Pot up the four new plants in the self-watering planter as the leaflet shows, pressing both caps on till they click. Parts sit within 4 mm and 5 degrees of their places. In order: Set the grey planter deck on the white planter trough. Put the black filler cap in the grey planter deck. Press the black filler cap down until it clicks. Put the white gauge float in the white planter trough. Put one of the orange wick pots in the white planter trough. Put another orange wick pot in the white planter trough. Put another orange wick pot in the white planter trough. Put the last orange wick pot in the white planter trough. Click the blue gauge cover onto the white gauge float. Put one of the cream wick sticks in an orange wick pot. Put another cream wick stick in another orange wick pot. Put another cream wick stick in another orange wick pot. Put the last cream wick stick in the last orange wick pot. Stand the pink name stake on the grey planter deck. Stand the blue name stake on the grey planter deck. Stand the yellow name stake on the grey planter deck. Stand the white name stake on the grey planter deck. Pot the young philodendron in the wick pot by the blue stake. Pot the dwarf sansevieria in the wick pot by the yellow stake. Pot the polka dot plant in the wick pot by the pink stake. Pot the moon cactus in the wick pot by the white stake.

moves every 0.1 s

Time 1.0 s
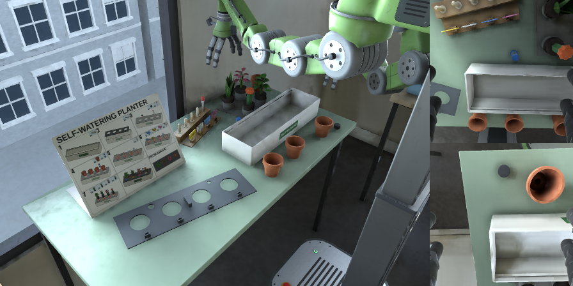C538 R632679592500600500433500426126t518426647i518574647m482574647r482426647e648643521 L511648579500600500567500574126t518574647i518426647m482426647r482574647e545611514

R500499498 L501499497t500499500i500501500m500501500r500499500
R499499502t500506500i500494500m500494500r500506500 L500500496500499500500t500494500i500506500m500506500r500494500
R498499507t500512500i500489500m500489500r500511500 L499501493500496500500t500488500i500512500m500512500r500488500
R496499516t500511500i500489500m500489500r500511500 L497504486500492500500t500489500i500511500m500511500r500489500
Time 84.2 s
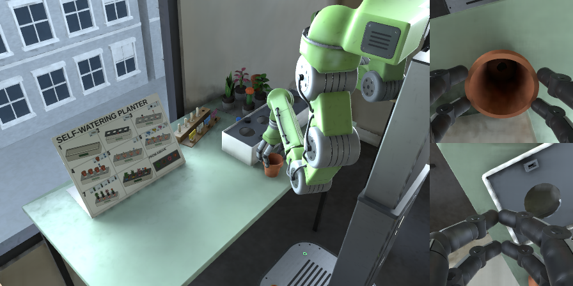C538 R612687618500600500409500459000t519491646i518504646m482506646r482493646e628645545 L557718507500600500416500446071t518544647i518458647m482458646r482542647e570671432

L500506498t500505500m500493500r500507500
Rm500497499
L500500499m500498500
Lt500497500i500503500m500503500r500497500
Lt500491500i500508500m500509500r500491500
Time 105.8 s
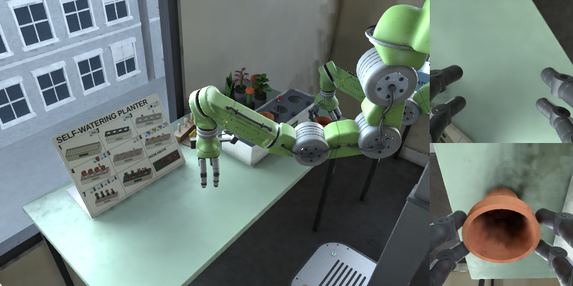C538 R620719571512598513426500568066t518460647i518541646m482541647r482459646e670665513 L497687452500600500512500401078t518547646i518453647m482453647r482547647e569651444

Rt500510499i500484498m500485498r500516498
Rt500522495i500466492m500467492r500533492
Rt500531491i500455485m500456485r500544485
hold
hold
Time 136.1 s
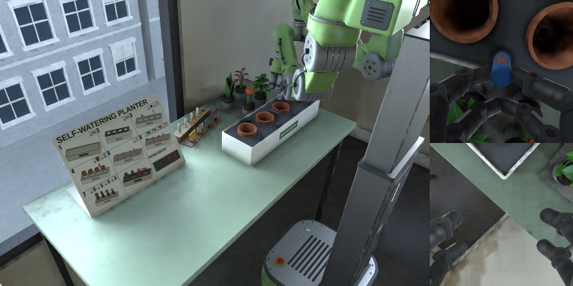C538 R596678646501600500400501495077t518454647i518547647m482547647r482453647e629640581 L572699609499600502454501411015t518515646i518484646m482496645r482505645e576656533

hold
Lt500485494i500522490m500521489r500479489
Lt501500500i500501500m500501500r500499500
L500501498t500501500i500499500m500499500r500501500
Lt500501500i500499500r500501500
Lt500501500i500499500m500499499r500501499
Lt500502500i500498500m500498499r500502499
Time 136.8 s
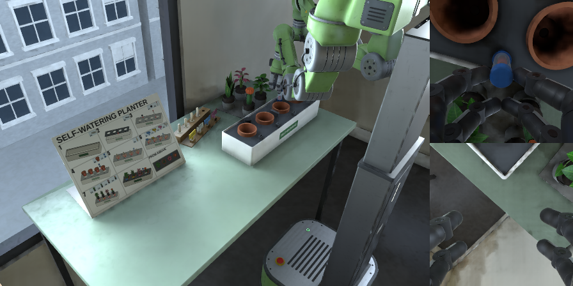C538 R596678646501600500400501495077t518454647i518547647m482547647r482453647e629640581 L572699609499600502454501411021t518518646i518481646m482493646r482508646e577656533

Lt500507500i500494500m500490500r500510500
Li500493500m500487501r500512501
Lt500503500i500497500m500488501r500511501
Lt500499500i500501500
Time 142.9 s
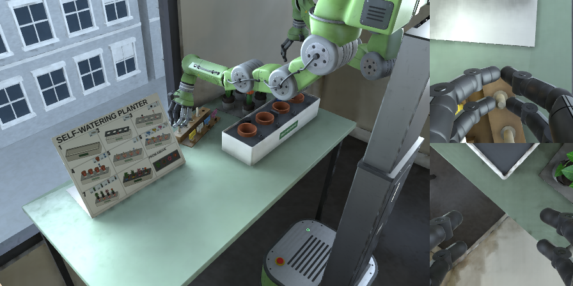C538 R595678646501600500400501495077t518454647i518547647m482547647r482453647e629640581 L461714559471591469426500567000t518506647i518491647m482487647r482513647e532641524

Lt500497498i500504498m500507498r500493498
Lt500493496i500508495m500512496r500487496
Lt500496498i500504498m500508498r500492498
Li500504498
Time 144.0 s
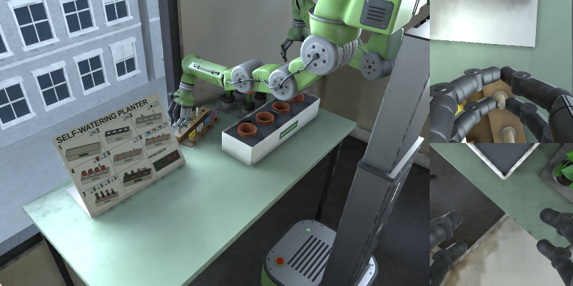C538 R595678646501600500400501495077t518454647i518547647m482547647r482453647e629640581 L461714559471591469426500567000t518505646i518492646m482488647r482511647e532641524

L501496498t500498498
L501490498
L502480499t500498499i500504499
L503471498500501499500
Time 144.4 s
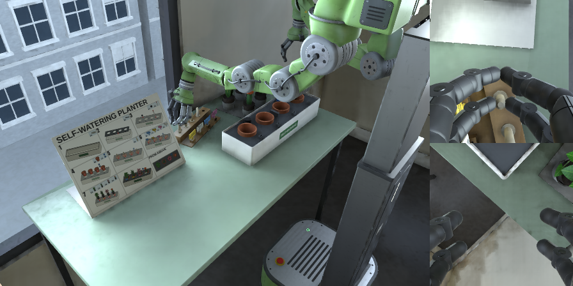C538 R595678646501600500400501495077t518454647i518547647m482547647r482453647e629640581 L461710559471591469426500567000t518505646i518492646m482488647r482511647e533640523

L510468497500503499500
L521472494500506499500
L533477492500510499500
L543480490500513498500
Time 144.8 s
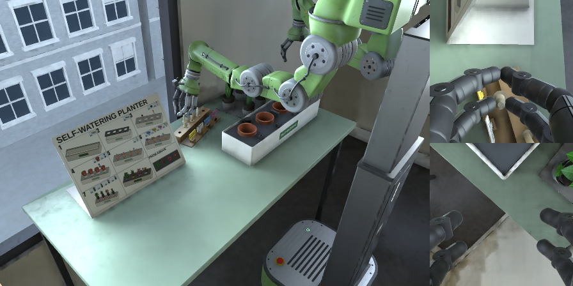C538 R595678646501600500400501495077t518454647i518547647m482547647r482453647e629640581 L469698557469591473433499574000t518505646i518492646m482488647r482512647e541642517

L549483489500515498500
L549485488499515498500
L550486488499515499500
L550486489499515499500
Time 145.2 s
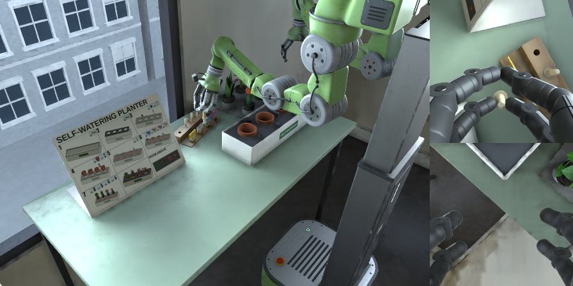C538 R596678646501600500400501495077t518454647i518547647m482547647r482453647e629640581 L490691553465592481452499588000t518505646i518492646m482488647r482512647e558647504

L550486489499516499500
L549486489499516499500e528506472
L550486489499516500500
L550487489498515500500
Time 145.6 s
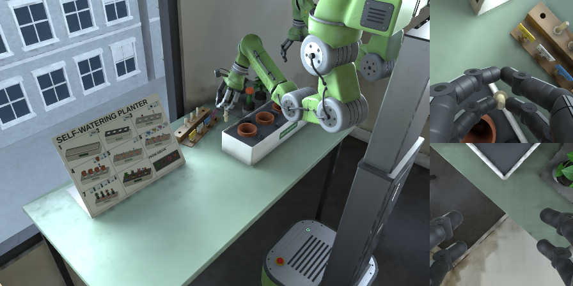C538 R595678646501600500400501495077t518454647i518547647m482547647r482453647e629640581 L512684549461591491475499597000t518505646i518492646m482488647r482512647e572649489

L548491489498514500500
L543498490498513501500
L532504492499510500500
L517509495499505499500
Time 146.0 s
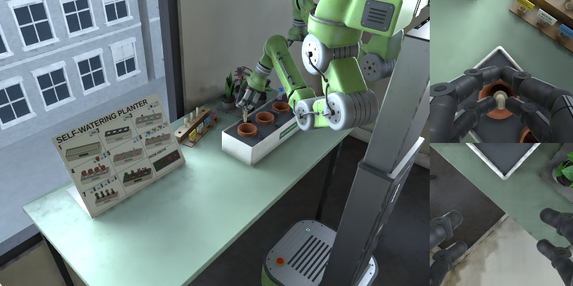C538 R596678646501600500400501495077t518454647i518547647m482547647r482453647e629640581 L530682545458591497494500600000t518505646i518492646m482488647r482512647e579649477

L506510498499502499500
L502506499
L501501499500500500500
hold
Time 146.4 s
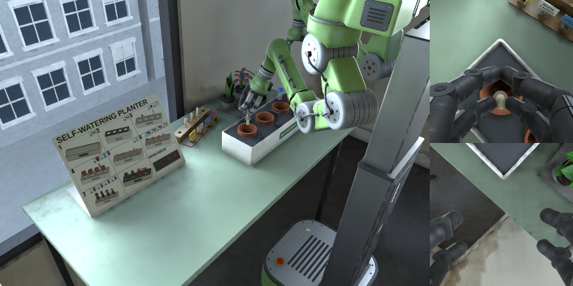C538 R595678646501600500400501495077t518454647i518547647m482547647r482453647e629640581 L531685545458591497495501600000t518505646i518492646m482488647r482512647e580650476

hold
L500501499500500501500
L500503500500500503500
L501510500
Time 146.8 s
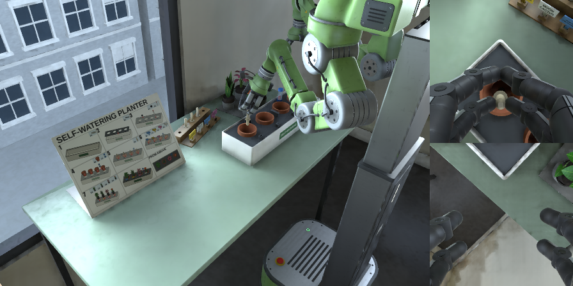C538 R595678646501600500400501495077t518454647i518547647m482547647r482453647e629640581 L531686545456590497495501600000t518505646i518492646m482488647r482512647e580650475

L501517499
L500523499
L500527499
L501528499
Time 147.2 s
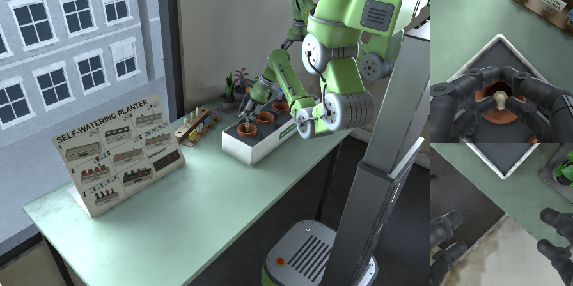C538 R595678646501600500400501495077t518454647i518547647m482547647r482453647e629640581 L531695545456590497495501600000t518505646i518492646m482488647r482512647e580655474

L501528499
L501522499
L500516499
L500511499
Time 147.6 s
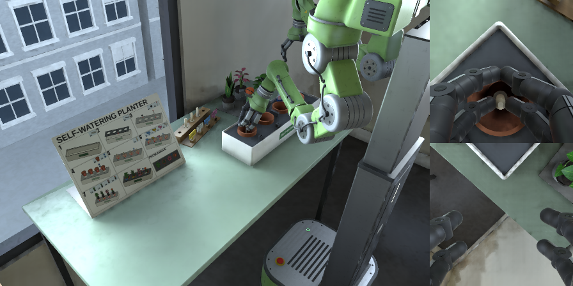C538 R595678646501600500400501495077t518454647i518547647m482547647r482453647e629640581 L531706545456590497495501600000t518505646i518492646m482488647r482512647e580659473

L501508499
Re500499500 L501504498t500501499i500500499m500504498r500496498e500508500
Lt500507500i500495500m500500499r500501499
L500500499t500511500i500491500m500496499r500505499
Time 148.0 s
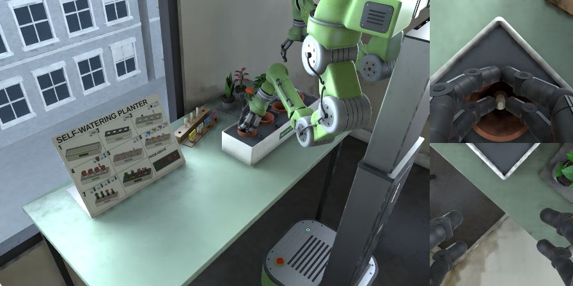C538 R595678646501600500400501495077t518454647i518547647m482547647r482453647e629640581 L531708545456590497495501600000t518507646i518491646m482487647r482512647e580661473

Lt500510501i500492501
Lt500505501m500497500r500505500
Lt500501500
Lr500504501
Lm500498501r500504501
Lr500505501
Lm500497500
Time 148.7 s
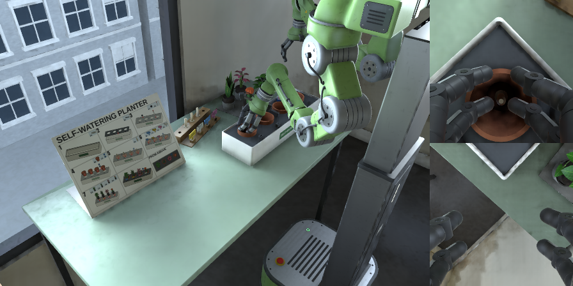C538 R595678646501600500400501495077t518454647i518547647m482547647r482453647e629640581 L531708545456590497495501600017t518516646i518483647m482485647r482515646e580661473

L501499499m500497500
L501494499
L500488499m500497501r500504502
L498479500500501500500m500500501r500500501
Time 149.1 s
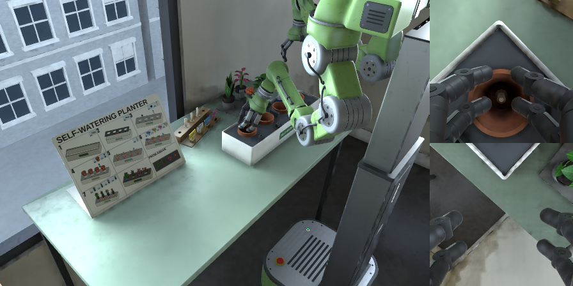C538 R595678646501600500400501495077t518454647i518547647m482547647r482453647e629640581 L531704545456590497496501600017t518516646i518483647m482482647r482520647e580660473

L493473502500502500500m500501500r500498500
L482477507500506499500r500497499
L471486512499510499500t500503500i500498500m500499499r500500499
L462493516499513498500m500498500
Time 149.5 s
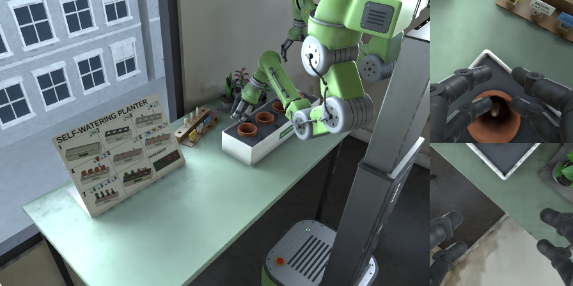C538 R596678646501600500400501495077t518454647i518547647m482547647r482453647e629640581 L522696549458591501507502600019t518518646i518482647m482482646r482518647e579658478

L457497518500515498500i500498500
L455499519501516499500
L455501519501516499500
L455501519501516500500
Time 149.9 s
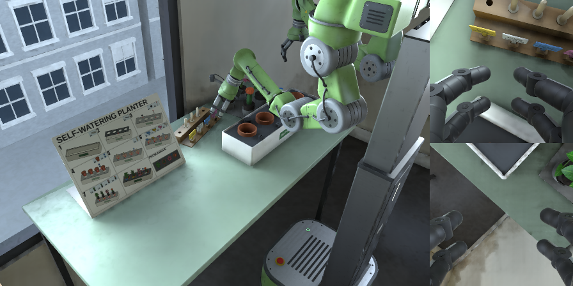C538 R595678646501600500400501495077t518454647i518547647m482547647r482453647e629640581 L502696558462592510530502595022t518519646i518481647m482481647r482519646e571657489

L455501518502516500500
L455501518502516500500
L456501519502516501500
L456503519502516502500
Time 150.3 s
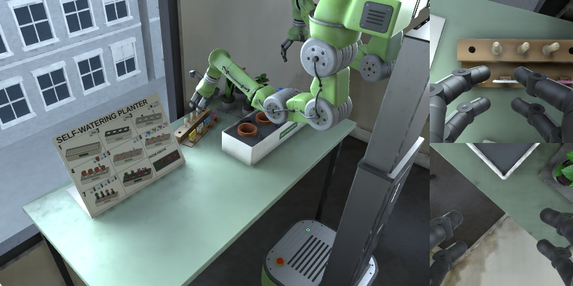C538 R595678646501600500400501495077t518454647i518547647m482547647r482453647e629640581 L482697567466592520552500586022t518519646i518481647m482481647r482519646e558655499

L457505518502515502500
L463508516502513502500
L470511512502511502500
L483513506502507501500
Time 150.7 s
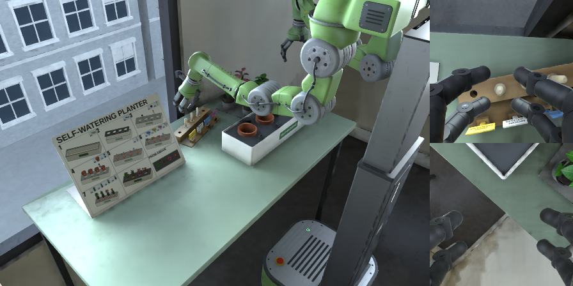C538 R595678646501600500400501495077t518454647i518547647m482547647r482453647e629640581 L467701574469591527566500575022t518519646i518481647m482481647r482519646e546652506

L494512502
L500507500
hold
L501500500500500501500
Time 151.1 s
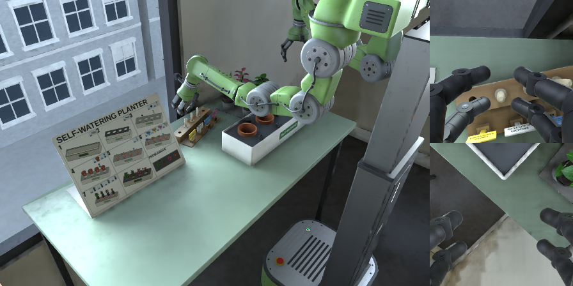C538 R595678646501600500400501495077t518454647i518547647m482547647r482453647e629640581 L466704575469591529567500574022t518519646i518481647m482481647r482519646e544652506

hold
Lt500498500i500502500m500502500r500499500
L501505499t500497499i500505498m500505498r500495498
L501511499t500499500i500501500m500501500r500499500
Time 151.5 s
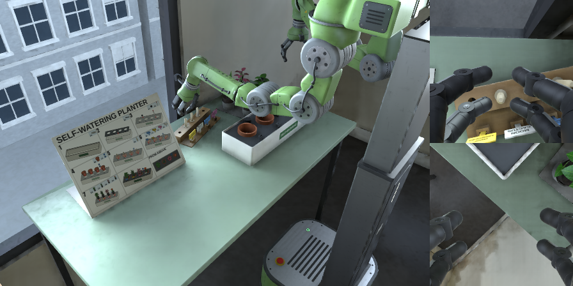C538 R595678646501600500400501495077t518454647i518547647m482547647r482453647e629640581 L466706575469591528567500574017t518517646i518484646m482484646r482516646e545653506

L501517499t500498499i500504499m500504499r500496499
L501519499t500500501i500499501m500499501r500501501
L501517499
L501511499t500501501i500498501r500502501
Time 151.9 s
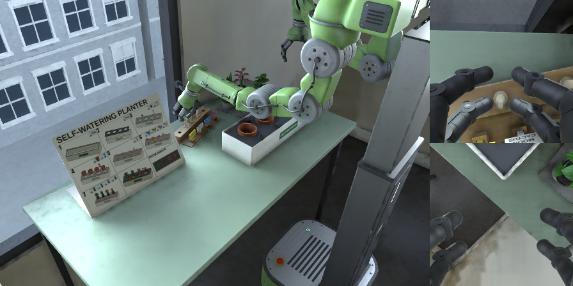C538 R595678646501600500400501495077t518454647i518547647m482547647r482453647e629640581 L466714575469591528567500574018t518517647i518484646m482483646r482517646e545655506

L501505499
hold
hold
Lt500497500i500503500m500503500r500497500
Lt500495500i500505500m500505500r500495500
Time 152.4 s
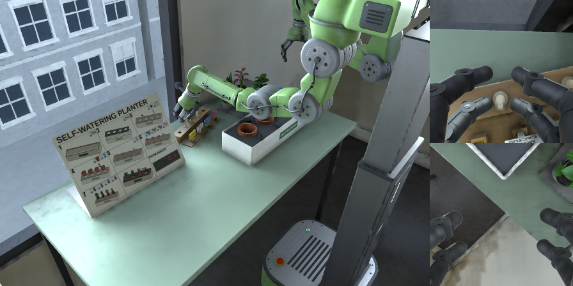C538 R595678646501600500400501495077t518454647i518547647m482547647r482453647e629640581 L467715575468591528567500574016t518516647i518484647m482484647r482516647e545656506

Lt500494500i500505500m500505500r500495500
Lt500495500i500506500m500505500r500495500
Lt500495500i500506500m500502500r500495500
Lt500495500i500506500m500500499r500500499
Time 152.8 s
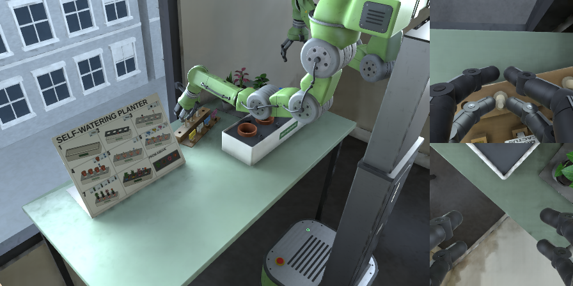C538 R595678646501600500400501495077t518454647i518547647m482547647r482453647e629640581 L466714575468591528567500574002t518509647i518491647m482487647r482512647e545656506

Lt500495500i500506500m500500499r500500499
Lt500498499i500504498m500507498r500493498
Lt500495497i500508495m500512496r500488496
Lt500498498i500503497m500507498r500493498
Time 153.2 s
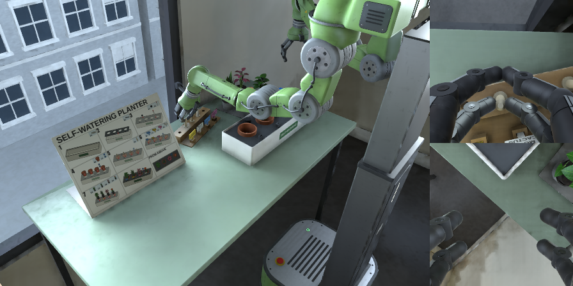C538 R595678646501600500400501495077t518454647i518547647m482547647r482453647e629640581 L466715575468591528567500574000t518506646i518494646m482488647r482511647e545656506

Lm500507498
Lt500499499
hold
L500498499
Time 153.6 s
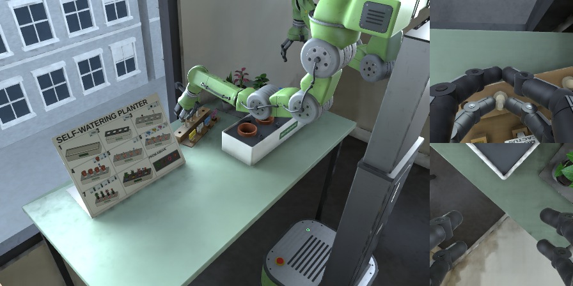C538 R595678646501600500400501495077t518454647i518547647m482547647r482453647e629640581 L467715575468591528567500574000t518507646i518493646m482488647r482511647e545656506

L500493499i500503499
L501486499
L502475499
L506469499
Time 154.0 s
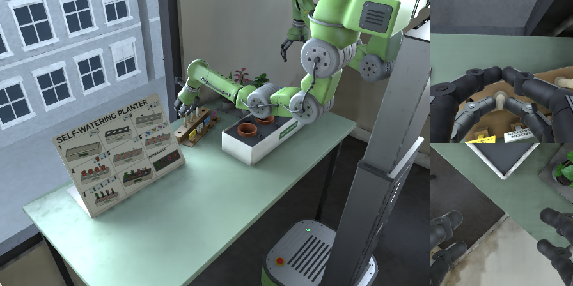C538 R595678646501600500400501495077t518454647i518547647m482547647r482453647e629640581 L467707575468590529567500574000t518507646i518494646m482488647r482511647e545654506

L517470498
L529475497
L541481497
L548484497
